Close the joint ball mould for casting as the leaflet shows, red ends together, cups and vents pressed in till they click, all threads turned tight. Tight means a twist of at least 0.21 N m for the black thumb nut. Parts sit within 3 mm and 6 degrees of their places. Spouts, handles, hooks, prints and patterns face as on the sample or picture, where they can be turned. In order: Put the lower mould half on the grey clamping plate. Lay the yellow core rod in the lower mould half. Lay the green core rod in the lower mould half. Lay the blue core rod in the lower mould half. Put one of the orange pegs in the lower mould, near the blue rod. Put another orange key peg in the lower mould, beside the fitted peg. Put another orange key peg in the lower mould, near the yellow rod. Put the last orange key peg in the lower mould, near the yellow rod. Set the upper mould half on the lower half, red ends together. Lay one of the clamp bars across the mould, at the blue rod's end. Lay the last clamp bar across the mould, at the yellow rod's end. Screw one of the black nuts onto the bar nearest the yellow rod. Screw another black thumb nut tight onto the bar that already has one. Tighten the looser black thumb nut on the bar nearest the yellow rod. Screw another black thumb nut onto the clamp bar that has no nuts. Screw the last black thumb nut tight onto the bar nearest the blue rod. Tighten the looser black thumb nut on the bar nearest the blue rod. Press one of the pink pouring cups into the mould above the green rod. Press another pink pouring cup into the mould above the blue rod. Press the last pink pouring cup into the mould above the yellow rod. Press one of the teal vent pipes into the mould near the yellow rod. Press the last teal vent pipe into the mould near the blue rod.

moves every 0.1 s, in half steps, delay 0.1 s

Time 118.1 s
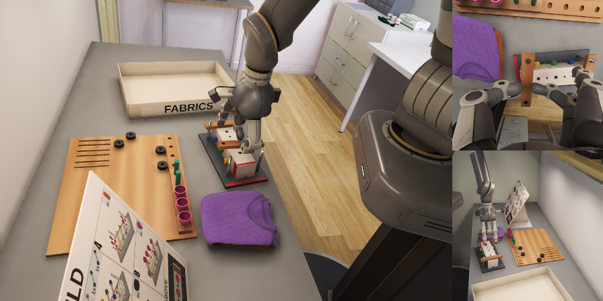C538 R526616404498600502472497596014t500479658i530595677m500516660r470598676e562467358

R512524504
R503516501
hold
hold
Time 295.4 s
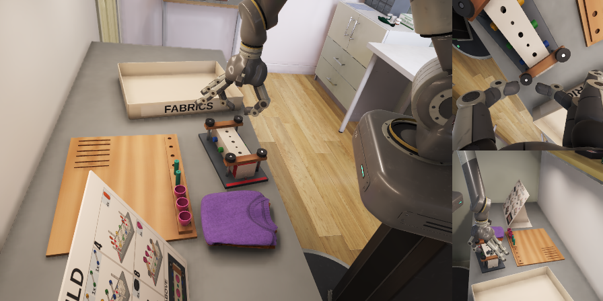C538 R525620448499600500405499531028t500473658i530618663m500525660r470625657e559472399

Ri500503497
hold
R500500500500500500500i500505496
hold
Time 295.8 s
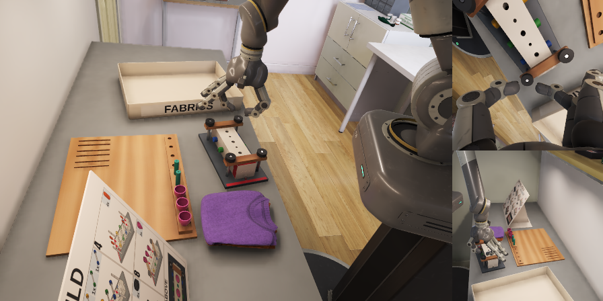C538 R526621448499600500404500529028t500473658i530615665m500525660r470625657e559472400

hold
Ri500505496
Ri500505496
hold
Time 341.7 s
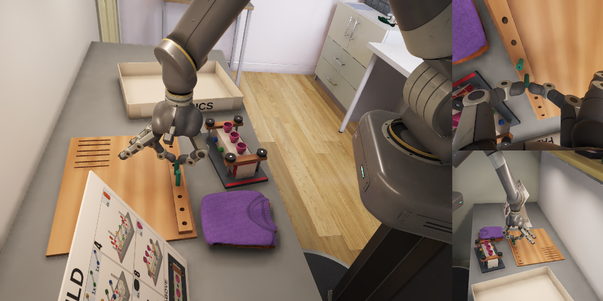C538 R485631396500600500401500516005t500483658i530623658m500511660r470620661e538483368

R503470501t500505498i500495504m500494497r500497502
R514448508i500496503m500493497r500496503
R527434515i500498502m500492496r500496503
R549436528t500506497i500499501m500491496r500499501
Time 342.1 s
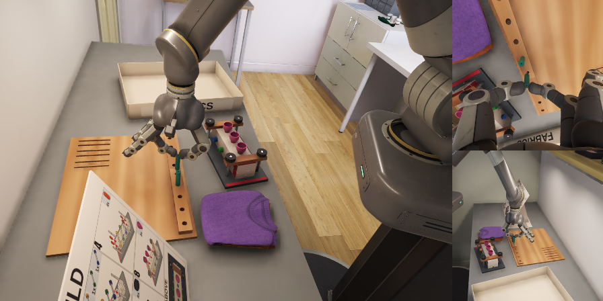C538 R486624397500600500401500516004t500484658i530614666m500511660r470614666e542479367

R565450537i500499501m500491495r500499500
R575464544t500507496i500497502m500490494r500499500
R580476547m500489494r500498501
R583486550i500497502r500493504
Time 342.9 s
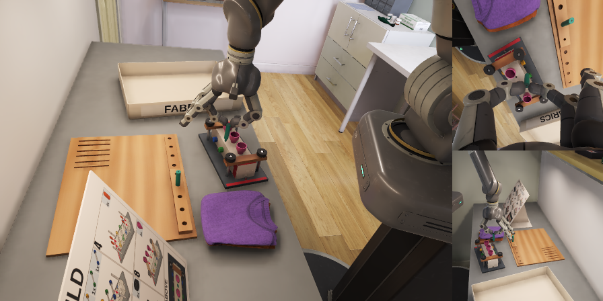C538 R517611415499600500401499516004t500484658i530607670m500511660r470604672e566464376

R525528516i500500499
R509526507
R503516501i500499500r500498501
R502508499i500494503
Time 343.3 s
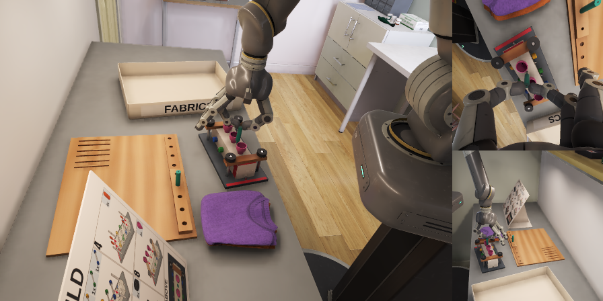C538 R524616419500600500401500516004t500484658i530605671m500511660r470599675e564465380

Ri500492504
hold
Ri500495502r500499500
Ri500496502
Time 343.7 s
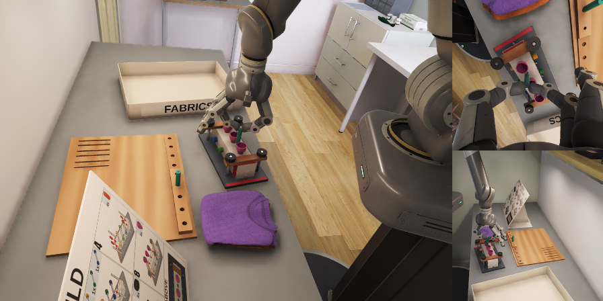C538 R524617419500600500401500516004t500484658i530597675m500511660r470597676e564466380

hold
Rr500498501
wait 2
R499510498
R499518498499500498500
R497518499
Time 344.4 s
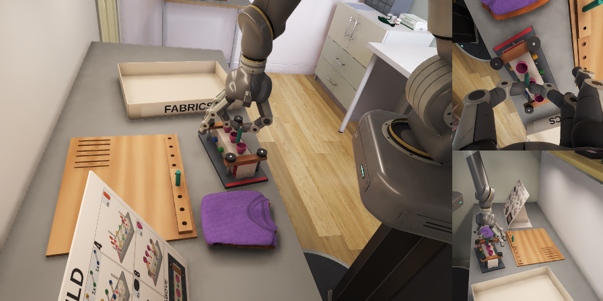C538 R524618419500600500401500516004t500484658i530595676m500511660r470595676e563466380

R498514501
hold
hold
hold
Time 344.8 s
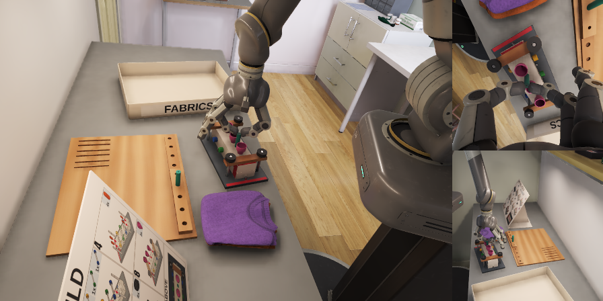C538 R524621419501600500401501516004t500484658i530595676m500511660r470595677e560468381

R500508500t500510494m500485491r500500499
R500516500t500511493m500483490
R502520499
R502526499t500511494
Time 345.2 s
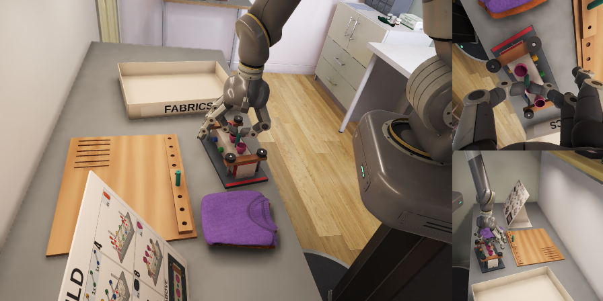C538 R524621419501600500401501516005t500484657i530595676m500512660r470594676e559468382

hold
Rr500500501
hold
hold
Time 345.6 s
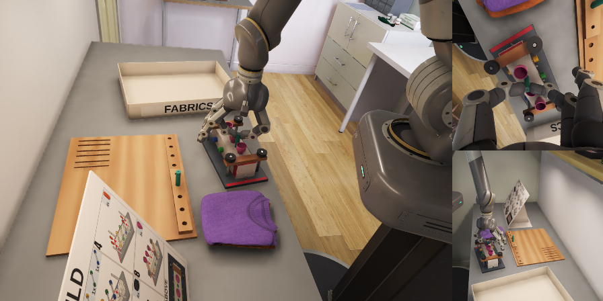C538 R524623419501600500401501516005t500484656i530595676m500512659r470595676e558469383

R500500500
hold
hold
hold
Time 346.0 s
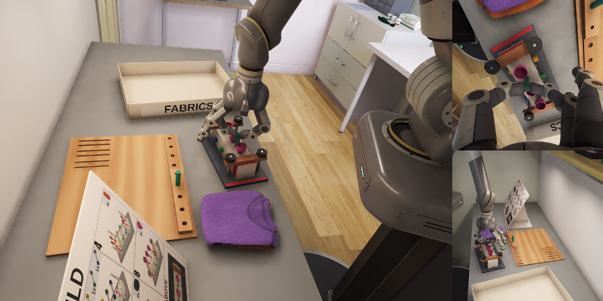C538 R524623419501600500401501515005t500484656i530595676m500512660r470595677e558469382

R500500500
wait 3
R500500500
hold
hold
Rt500511495m500481488
hold
R500504500t500506497m500489494
R500508500t500501500m500499500
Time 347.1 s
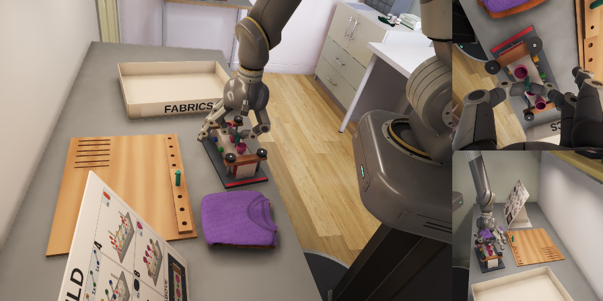C538 R524623419501600500401501516005t500484657i530595676m500512660r470595677e558469382

R500512500t500498500m500501500
Rt500497500m500502500
Rt500496500m500503500
Rt500497500
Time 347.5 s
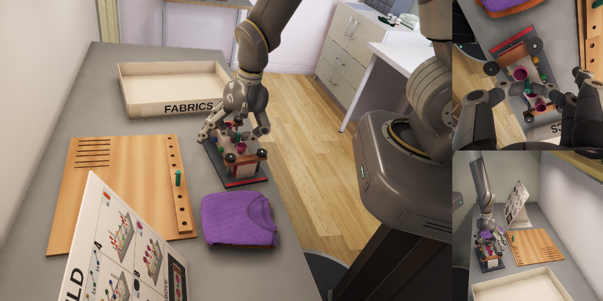C538 R524624419501600500401501516010t500482657i530595676m500515661r470595677e557469383

Rt500497500m500502500
Rt500499500i500510495m500502500r500510495
R500496500t500500501i500517491r500517491
R500490500i500520488r500517490
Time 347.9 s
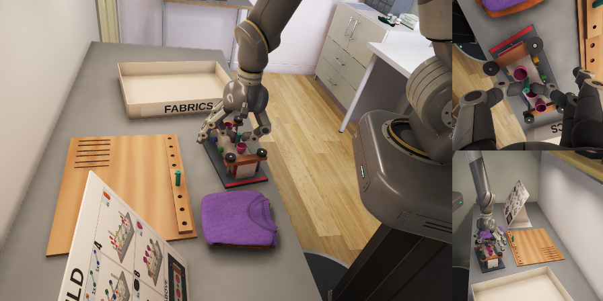C538 R524624419501600500401501516015t500479657i530599674m500517661r470599675e557469383

R500484500i500516489r500515490
R500480500i500513490r500511492
R500484500i500510492r500512491
Rr500508493
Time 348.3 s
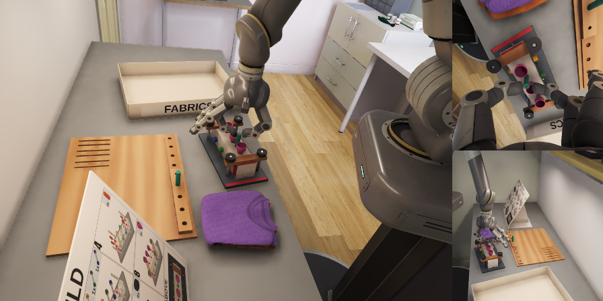C538 R524621419501600500401501516015t500480658i530619662m500518661r470618663e560468382

Ri500504497
Rr500504496
hold
Rt500505500m500494499r500504496
hold
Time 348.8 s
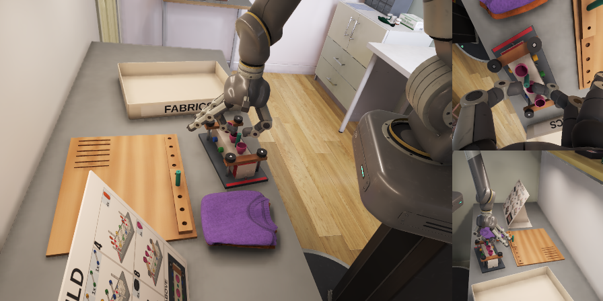C538 R524620419501600500401501516015t500480658i530625657m500518661r470621660e560467381

hold
Rt500504500m500495500
Rt500503500m500496500
Rt500499499m500499499
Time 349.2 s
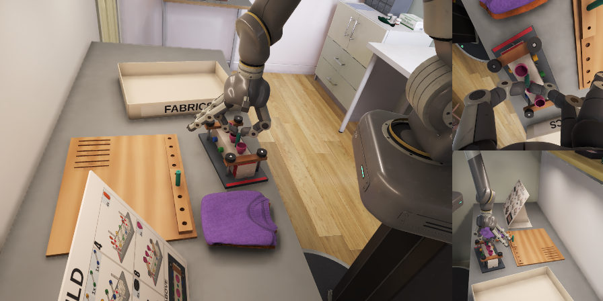C538 R524620419501600500401501516005t500484658i530625657m500512660r470620661e560467381

Rt500502498i500498502m500495496r500502498
R500500500t500504496i500493506m500491494r500498501
Rt500505497i500492507r500495504
Rt500506497i500491507m500490495r500494505
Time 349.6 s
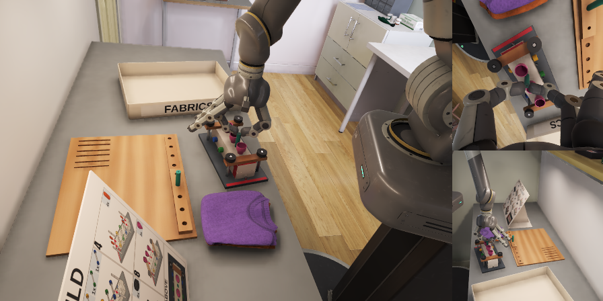C538 R524620419501600500401501516005t500484658i530621660m500512660r470616664e560467381

Ri500492506r500495503
Ri500492506r500497502
Rt500507496i500492505m500489494r500497502
Ri500492505r500494504
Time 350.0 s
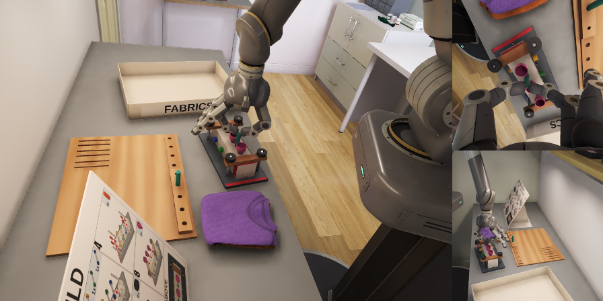C538 R524620419501600500401501516004t500484658i530612668m500511660r470610669e560467381

Ri500495503r500495503
Ri500494503r500497502
hold
Ri500495503r500498501
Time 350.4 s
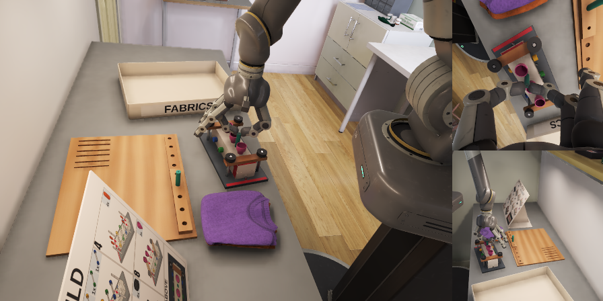C538 R524620419501600500401501516004t500484658i530604672m500511660r470605672e560467381

R500502500t500509495i500496502m500486491r500499500
R500510500t500511494i500496502m500484490
R500516500i500498501m500483490r500498501
R500522500i500498501r500496502
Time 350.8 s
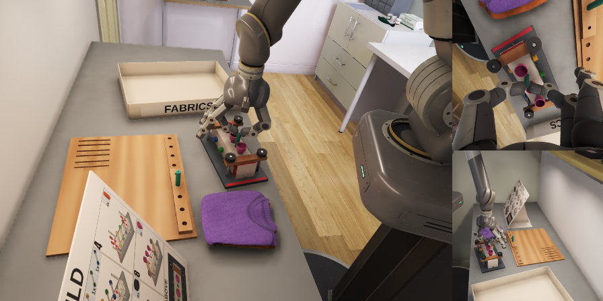C538 R524621419501600500401501516005t500484657i530598675m500512659r470604672e560468382

R500524500i500498501
R502522499499498498500
Rr500497501
hold
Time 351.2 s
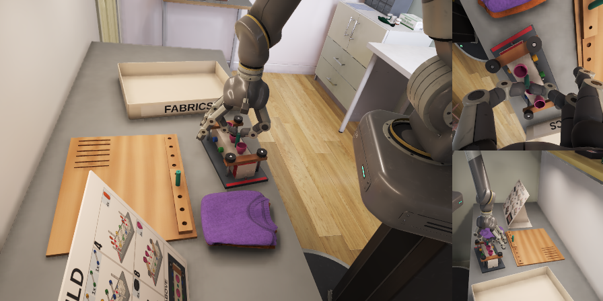C538 R524622419501600500401501515005t500484656i530597676m500512658r470600674e559468382

Ri500499500r500497501
Rr500496501
R500514500
R500508500i500499500
R500502500
R500498500
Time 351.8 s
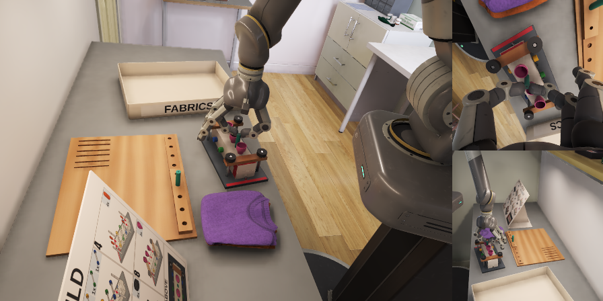C538 R524622419501600500401501515005t500484657i530595676m500512659r470594676e559468382

R500498500
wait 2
Rt500506497m500490495
R500498500t500501500m500499500
Rt500499500m500501500
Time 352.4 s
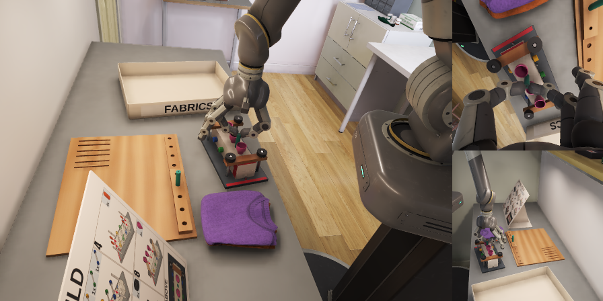C538 R524621419501600500401501515004t500484658i530595676m500511660r470594676e559468382

Rt500497500m500503500
Rt500495500m500505500
Rt500496500i500510495m500506500r500510495
Ri500519489r500516491
